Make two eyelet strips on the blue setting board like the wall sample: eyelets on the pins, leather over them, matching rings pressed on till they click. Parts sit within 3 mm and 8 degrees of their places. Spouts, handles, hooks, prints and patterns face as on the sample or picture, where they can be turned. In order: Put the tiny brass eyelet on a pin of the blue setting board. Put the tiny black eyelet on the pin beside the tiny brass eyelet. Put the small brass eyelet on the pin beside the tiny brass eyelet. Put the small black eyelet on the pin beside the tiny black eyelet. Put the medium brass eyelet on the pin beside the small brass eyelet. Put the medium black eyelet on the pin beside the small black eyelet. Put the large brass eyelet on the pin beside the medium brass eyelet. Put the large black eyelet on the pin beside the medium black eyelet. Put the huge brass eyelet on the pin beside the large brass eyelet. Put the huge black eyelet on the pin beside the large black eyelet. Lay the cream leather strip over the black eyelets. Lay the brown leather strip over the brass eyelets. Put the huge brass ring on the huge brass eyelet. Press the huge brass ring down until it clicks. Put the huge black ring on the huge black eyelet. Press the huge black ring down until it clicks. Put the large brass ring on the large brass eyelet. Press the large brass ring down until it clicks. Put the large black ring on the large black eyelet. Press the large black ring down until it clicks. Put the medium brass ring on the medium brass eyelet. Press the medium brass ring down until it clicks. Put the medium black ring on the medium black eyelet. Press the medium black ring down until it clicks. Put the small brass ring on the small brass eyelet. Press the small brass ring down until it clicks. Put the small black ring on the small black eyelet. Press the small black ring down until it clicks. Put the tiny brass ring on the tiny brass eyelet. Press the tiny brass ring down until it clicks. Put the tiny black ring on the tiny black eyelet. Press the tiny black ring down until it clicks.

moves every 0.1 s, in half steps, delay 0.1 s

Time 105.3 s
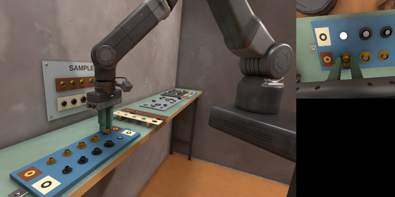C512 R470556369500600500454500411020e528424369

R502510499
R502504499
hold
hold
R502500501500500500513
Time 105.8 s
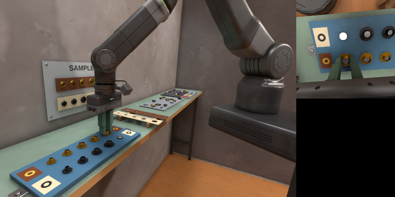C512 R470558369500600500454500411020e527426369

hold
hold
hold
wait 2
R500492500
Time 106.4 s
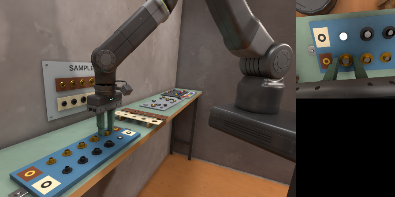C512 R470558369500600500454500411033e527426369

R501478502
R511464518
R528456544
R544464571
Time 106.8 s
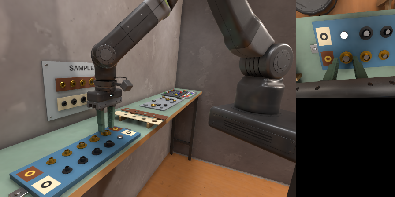C512 R471554370500600500454500411033e529423370

R557480595
R564494607
R566498608
R566498608
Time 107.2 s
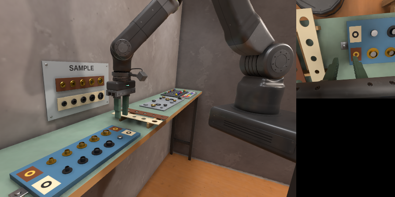C512 R482549389500600500454500411033e534415381

R566498608
R567498610
R567500610
R566500608
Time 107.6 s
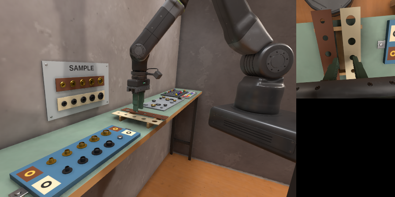C512 R496549412500600500454500411033e539410395

R566498608
R566498608
R566498608
R565498609
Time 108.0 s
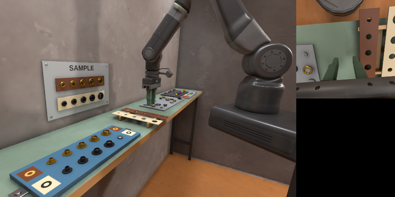C512 R510549435500600500454500411033e543408410

R566500608
R566500608
R566498608
R565498611
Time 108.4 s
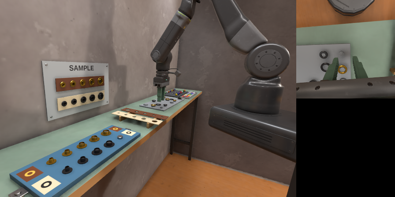C512 R523549459500600500454500411033e550408426

R565498611
R566500608
R566500608
R565498609
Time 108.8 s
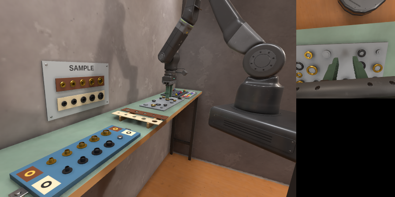C512 R537549482500600500454500411033e558410441

R565498609
R565498609
R564500607
R559504596
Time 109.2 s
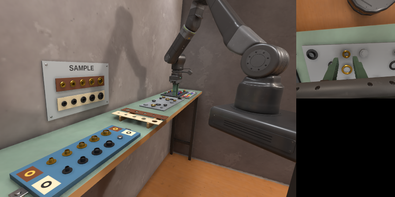C512 R551549506500600500454500411033e566415454

R550512580
R534518555
R517524526
R506520507
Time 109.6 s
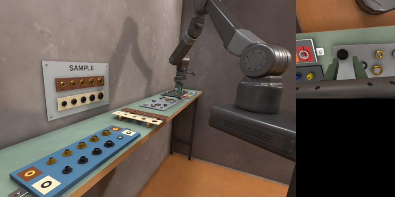C512 R562552523500600500454500411033e572421465

hold
hold
hold
hold
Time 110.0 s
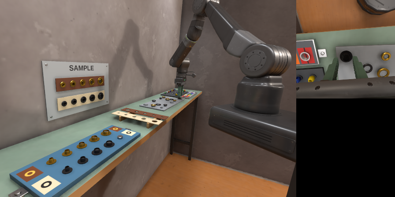C512 R563554524500600500454500411033e572423467

hold
R499498496
hold
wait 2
R501506498
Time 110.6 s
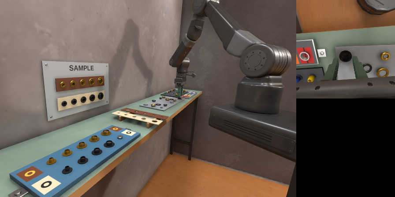C512 R562554524500600500454500411033e572423467

R501514498
R502518499
R502518499
R501512498
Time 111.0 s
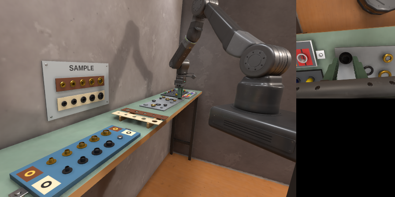C512 R563557524500600500454500411033e571425468

R499506498
R499502498
hold
hold
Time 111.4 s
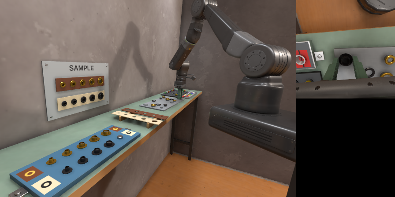C512 R562559524500600500454500411033e571426469

R501498498500500500467
hold
hold
R500498500
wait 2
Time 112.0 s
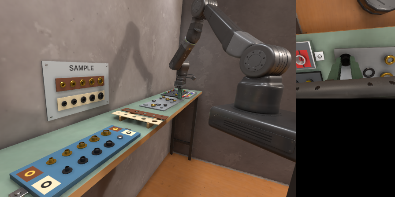C512 R562559524500600500454500411020e571426469

R499496498
R499484498
R498470492
R488456470
R474452443
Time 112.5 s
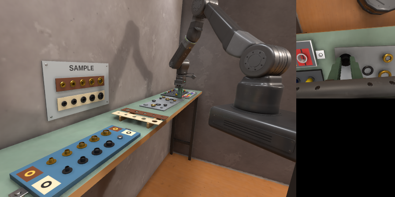C512 R562556524500600500454500411020e571424467

R458466414
R449484394
R444496385
R444498385
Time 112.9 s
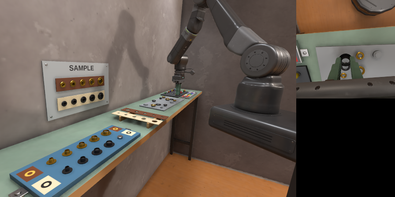C512 R554549507500600501454501411020e568415455

R444500385
R444500385
R445498387
R447498386
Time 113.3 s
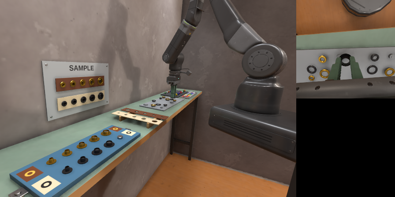C512 R542549483501600501454501411020e559409441

R446498384
R444500385
R444500385
R444500385
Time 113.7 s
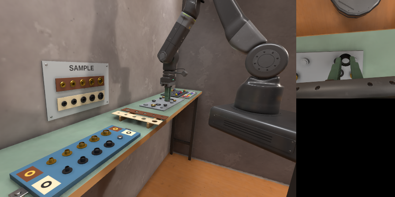C512 R530549458501600501454501411020e552407426

R445498387
R445498387
R444500385
R444500385
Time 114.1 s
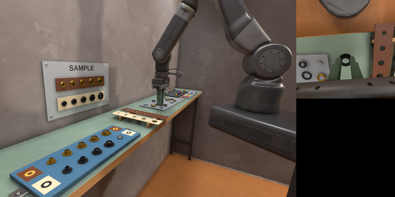C512 R518549434501600501454501411020e546406409

R445500387
R445498387
R444498385
R442500385
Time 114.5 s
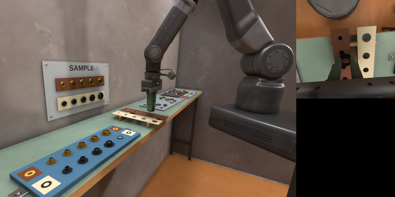C512 R506549409501600501454501411020e543407393

R443500387
R443500387
R443500387
R446502390
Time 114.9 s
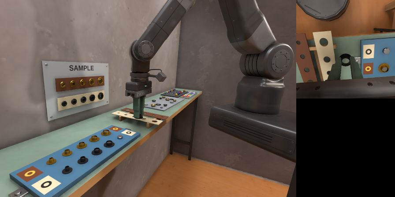C512 R494549384500600501454501411020e540411378

R454508407
R466516426
R480522458
R491522484
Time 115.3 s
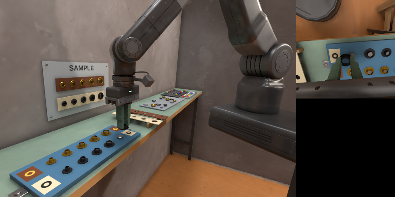C512 R484551364500600501454501411020e537416366

R498514499
hold
R502500501
hold
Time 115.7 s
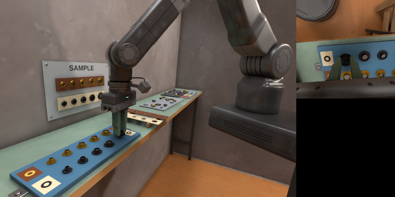C512 R483555362500600500454500411020e534419365

hold
hold
hold
R503500503
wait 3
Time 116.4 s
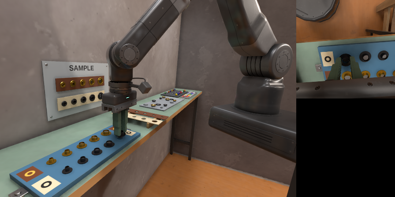C512 R483555362500600500454500411020e534419365

R500504500
R500510500
R500514500
R501512502
R501508502
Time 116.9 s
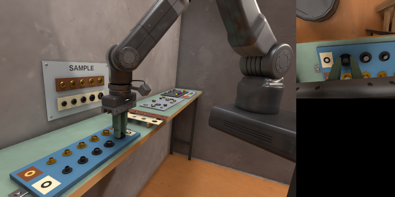C512 R483557362500600500454500411020e533421364

R502504501
hold
hold
R502500501500500500533
hold
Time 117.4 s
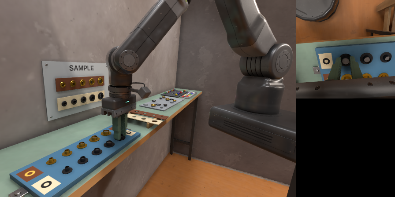C512 R483558362500600500454500411020e533421364

hold
hold
R500500500
hold
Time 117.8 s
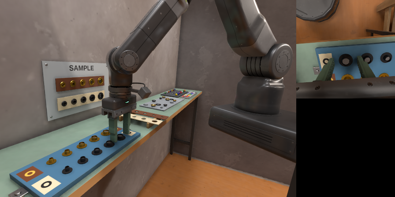C512 R483558362500600500454500411053e533421364

R501492502
R502480501
R505470517
R511464547
R517470578
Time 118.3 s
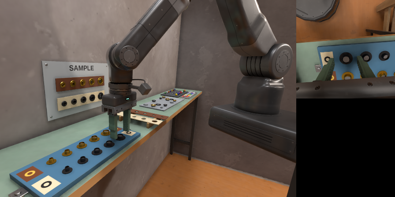C512 R483555363500600500454500411053e534419365

R523482601
R527494615
R525498617500502500500
R524500605
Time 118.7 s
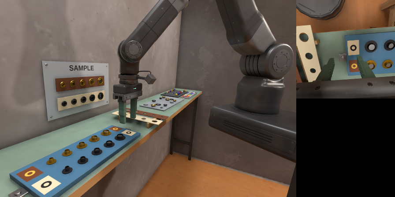C512 R487551383500600500454500411053e536414377

R520500588
R515504564
R510506539
R507506519
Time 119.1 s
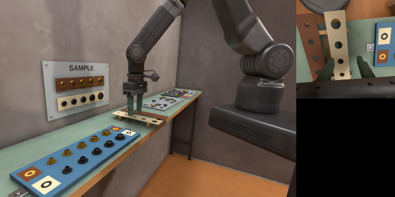C512 R491551402500600499453500412053e536413389

R504502507
hold
hold
hold
hold
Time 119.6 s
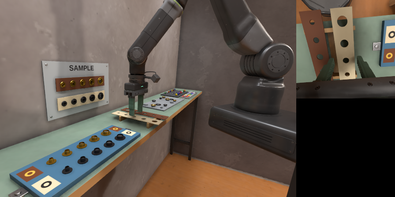C512 R492552405500600500453500412053e535413390

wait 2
R502506499
R502514499
R502518499
R500516500
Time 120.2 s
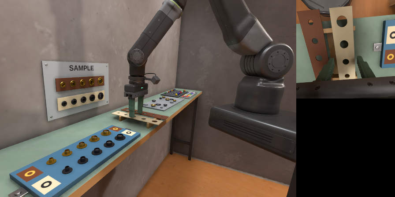C512 R492554404500600500453500412053e534414390

R500512500
R502506499
hold
R502500501
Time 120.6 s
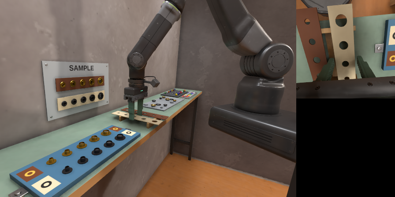C512 R492557404500600500453500412053e532416390

hold
hold
R502498499500500500488
hold
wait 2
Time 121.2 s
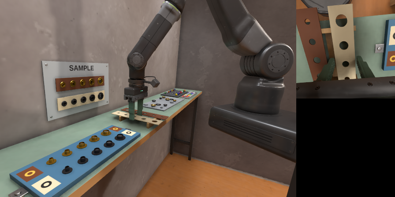C512 R492557404500600500453500412045e532416390

R502496499
R501486496
R499476488
R489474459500490500500
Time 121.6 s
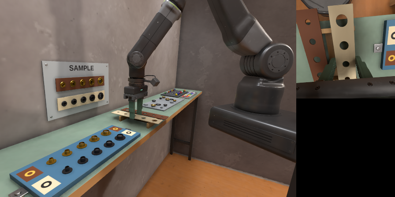C512 R492555404500600500453500412045e533415390

R478480427500474500500
R470488404500454500500
R468494397500436500500
R469498394500428500500
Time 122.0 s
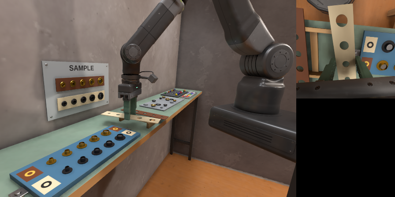C512 R486551388500600501476501403045e535414382

R469500392498426501500
R467500393498426501500
R468500395498426501500
R470500398498426501500
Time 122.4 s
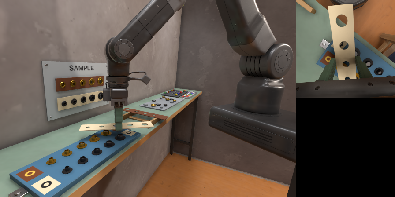C512 R479552365500600501531501405045e534418368

R473500406498426501500
R477504423500426500500
R482508441500432500500
R488514464498448501500
